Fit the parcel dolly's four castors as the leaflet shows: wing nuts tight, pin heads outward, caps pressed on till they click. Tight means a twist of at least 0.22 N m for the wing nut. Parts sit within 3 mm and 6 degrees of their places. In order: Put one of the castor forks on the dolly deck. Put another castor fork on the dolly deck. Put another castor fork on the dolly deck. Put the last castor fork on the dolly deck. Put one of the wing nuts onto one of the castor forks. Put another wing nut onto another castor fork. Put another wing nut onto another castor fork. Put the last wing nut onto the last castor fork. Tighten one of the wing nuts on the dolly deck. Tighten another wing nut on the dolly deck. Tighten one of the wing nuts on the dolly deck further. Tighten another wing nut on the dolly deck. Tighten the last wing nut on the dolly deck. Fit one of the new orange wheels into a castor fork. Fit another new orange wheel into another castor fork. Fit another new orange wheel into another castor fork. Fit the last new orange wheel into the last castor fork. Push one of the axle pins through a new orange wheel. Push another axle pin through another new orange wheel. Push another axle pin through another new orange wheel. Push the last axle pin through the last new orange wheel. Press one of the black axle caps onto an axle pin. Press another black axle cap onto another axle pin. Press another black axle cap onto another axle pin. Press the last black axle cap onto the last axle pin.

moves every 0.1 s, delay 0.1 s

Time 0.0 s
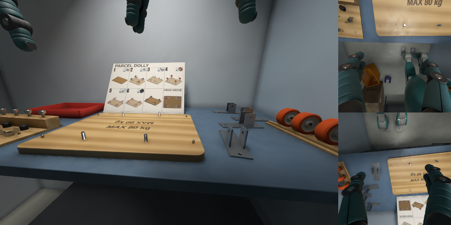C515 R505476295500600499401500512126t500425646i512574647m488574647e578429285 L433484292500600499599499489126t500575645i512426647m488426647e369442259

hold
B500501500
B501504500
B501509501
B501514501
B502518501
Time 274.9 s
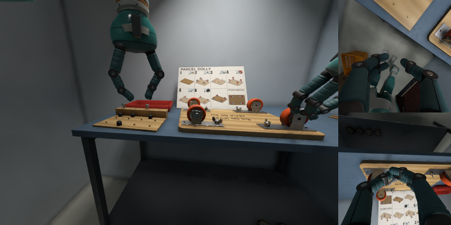C515 R584516314495589546400498494000t500489644i512497642m488516647e635452233 L480503315500600500593500536024t500521646i512480646m488480646e408456303

R527520494497486484500
R514517502498491490500
R505510503498496495500
R501503502
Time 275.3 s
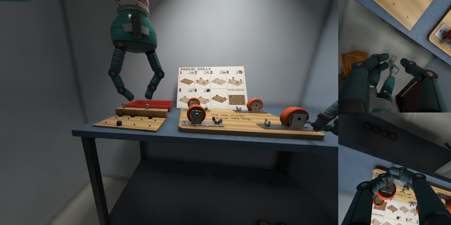C515 R594525311505591542405517475000t500489645i512497642m488516647e635452230 L480503315500600500593500536024t500521646i512480646m488480646e408456303

R499500501500500500500
hold
hold
hold
R502499503503497499500
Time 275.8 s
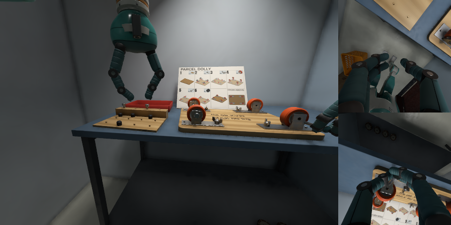C515 R594525312506591541405517475000t500489645i512497642m488516647e635453231 L480503315500600500593500536024t500521646i512480646m488480646e408456303

R503498506505494499500m500476489
R503499507504495500500
R502500507502497500500
hold
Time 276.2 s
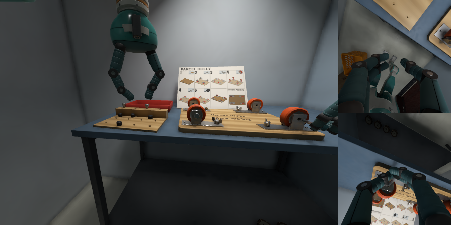C515 R595524314504589546406519470000t500489645i512497642m488516647e636452229 L480503315500600500593500536024t500521646i512480646m488480646e408456303

hold
R499499500
hold
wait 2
R500500502
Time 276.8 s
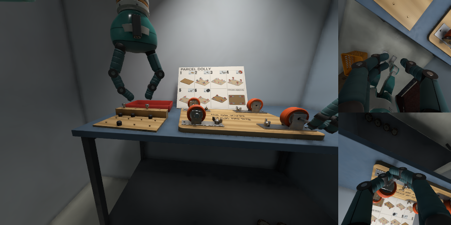C515 R595524315503588547407520469000t500489645i512497642m488516647e636453230 L480503315500600500593500536024t500521646i512480646m488480646e408456303

R501499504
R501499505
R501500505
hold
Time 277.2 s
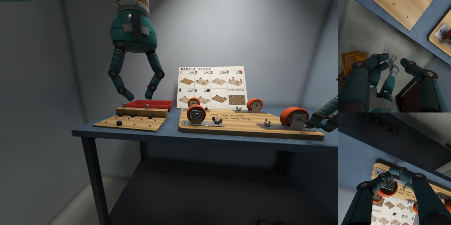C515 R595524317503588547407520469000t500489645i512497642m488516647e635453231 L480503315500600500593500536024t500521646i512480646m488480646e408456303

R500500501
hold
hold
hold
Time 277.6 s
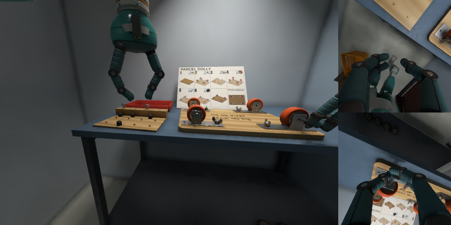C515 R595524317503588547407520469000t500489645i512497642m488516647e635454231 L480503315500600500593500536024t500521646i512480647m488480646e408456303

hold
hold
hold
hold
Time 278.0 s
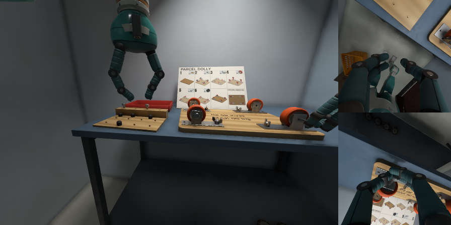C515 R595524317503588547407520469000t500489645i512497642m488516647e635454231 L480503315500600500593500536024t500521646i512480646m488480646e408456303

hold
hold
R501500504
R501500508e498499507
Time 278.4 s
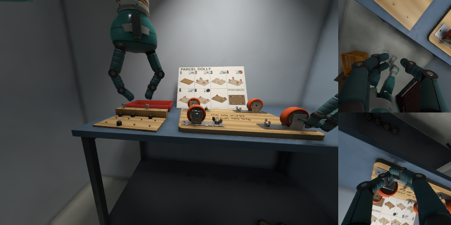C515 R595524317503588547407520469000t500489645i512497642m488516647e635454231 L480503315500600500593500536024t500521646i512480646m488480646e408456303

R501500511
R501499513
R502500512t500515493m500475488
R502500511500500500500
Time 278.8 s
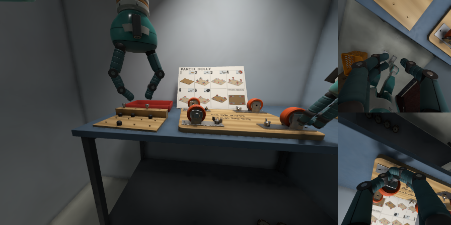C515 R596524322503588547407519469000t500489645i512497642m488516647e635454235 L480503315500600500593500536024t500521646i512480646m488480646e408456303

hold
R500500502
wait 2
Rt500508497i500498499m500487495
Rt500500499i500499500m500499500
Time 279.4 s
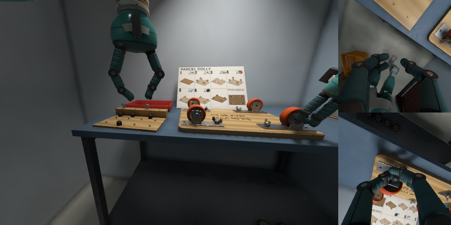C515 R596524324503588546407519469000t500489645i512497642m488515647e634455237 L480503315500600500593500536024t500521646i512480646m488480646e408456303

Rt500499500i500502500m500501500
R500500500t500498500i500503500m500503500
Rt500497500i500504500m500503500
Rt500492500i500514502m500507499
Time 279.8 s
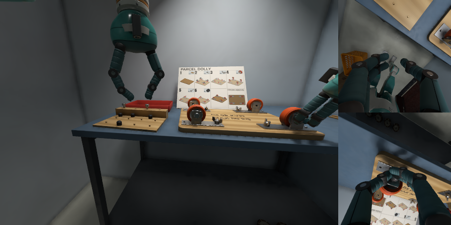C515 R596524324503588547407519469004t500487645i512498642m488518647e634455237 L480503315500600500593500536024t500521646i512480646m488480646e408456303

Rt500492500i500517503
Rt500495500i500516503m500502499
Ri500510503m500498500
Ri500506502
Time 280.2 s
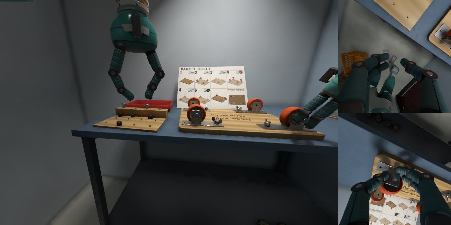C515 R596524324503588547407519469022t500479645i512513645m488523646e634455237 L480503315500600500593500536024t500521646i512480646m488480646e408456303

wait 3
Ri500501500
hold
hold
R497500495
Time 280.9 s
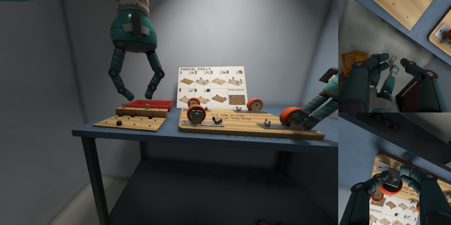C515 R596524324503588547407519469024t500479645i512520646m488520646e634455237 L480503315500600500593500536024t500521646i512480647m488480646e408456303

R492500486
R488500486
R485501496
R487502506
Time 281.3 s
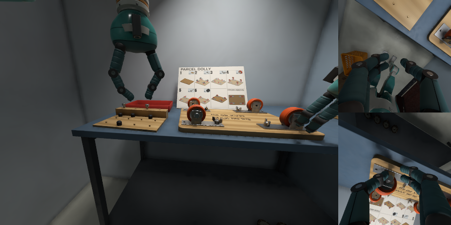C515 R592524320503588547407520469024t500479645i512520646m488520646e635454235 L480503315500600500593500536024t500521646i512480647m488480646e408456303

R494501511
R499500509
hold
R504497500t500499501
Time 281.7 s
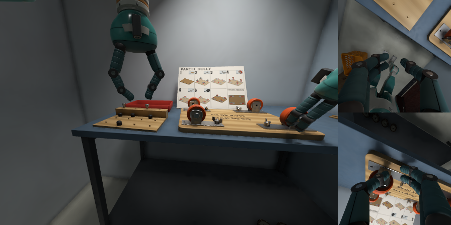C515 R590525323503589546407519470023t500480645i512520646m488520646e634456239 L480503315500600500593500536024t500521646i512480646m488480646e408456303

R509493496500500500500
R512492494t500498501
R511493494
R507496495
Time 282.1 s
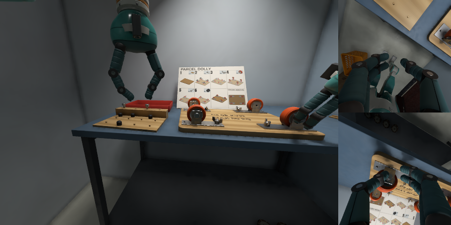C515 R594522321503589546407519470024t500479646i512520646m488520646e634454236 L480503315500600500593500536024t500521646i512480646m488480646e408456303

R503498498
hold
hold
R500500500
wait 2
R493488502502500502500 L497500482
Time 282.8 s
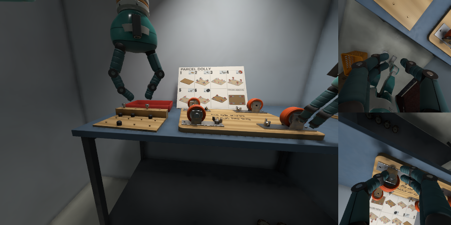C515 R595521321503589546407519470024t500479646i512520646m488520646e635453234 L480503315500600500593500536024t500521646i512480647m488480646e408456303

R484476504504500504500 L495499465
R471476510506500505500 L494499460
R460484517507500507500 L495499464
R455489521507500509500 L497500479
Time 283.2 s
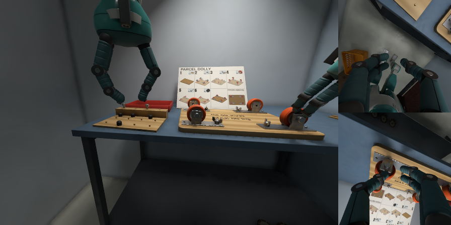C515 R588514323499586551406516471024t500479646i512520646m488520646e634453235 L479503303500600501593500536024t500521646i512480646m488480646e406455302

R455492522507500509500
R454494522507500508500e489510532
R454495522508500508500
R454496522508500509500
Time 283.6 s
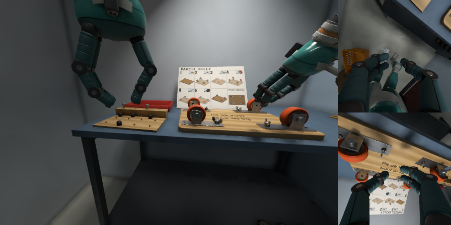C515 R568510332489580560404507472024t500479646i512520646m488520646e630458248 L478503297500600500593500537024t500521646i512480646m488480646e405454301

R454499521507500509500
R454498521507500509500
R455499521507500509500
R454500522507499509500
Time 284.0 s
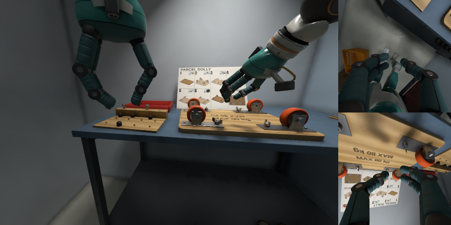C515 R547509342479570568404497473024t500479646i512520646m488520646e623466262 L478504297500600500593500537024t500521646i512480646m488480646e405455301

R454500522507499509500e474519528
R454500522507499509500
R454500522507499509500
R455501522507499509500
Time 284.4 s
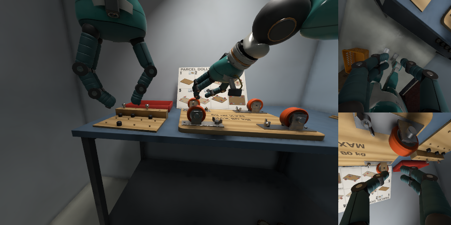C515 R526508352469560574405487471024t500479646i512520646m488520646e611474275 L478503297500600500593500536024t500521646i512480646m488480646e405454301

R455502521506499509500
R454503522506499509500
R454504522507499509500
R454504522507498510500
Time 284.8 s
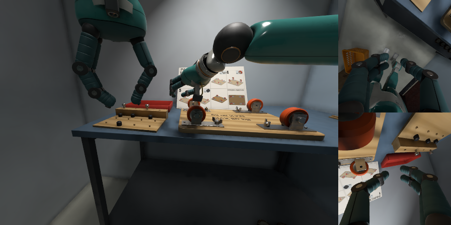C515 R506509362461548579408477468024t500479646i512520646m488520646e596485284 L478503297500600500593500536024t500521646i512480646m488480646e405454301

R455504522506498510500e461520510
R455506522506498509500e459519508
R457508520506498509500e459520505
R466510516505499507500e465520501
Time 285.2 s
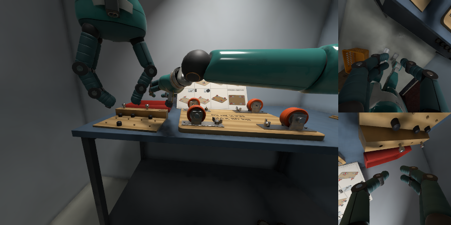C515 R486510372453534581413467463024t500479646i512520646m488520646e578494288 L478503297500600500593500536024t500521646i512480646m488480646e405454301

R478509511504499505500
R490506506502499503500
hold
hold
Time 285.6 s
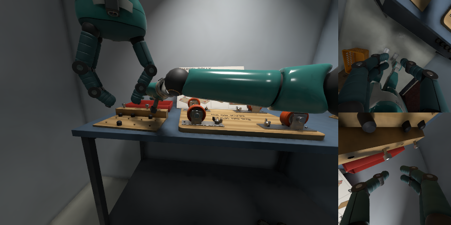C515 R474514377449526582417462460024t500479646i512520646m488520646e567500288 L478503297500600500593500536024t500521646i512480646m488480646e405454301

R500501500
hold
R500500500
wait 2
R500510501
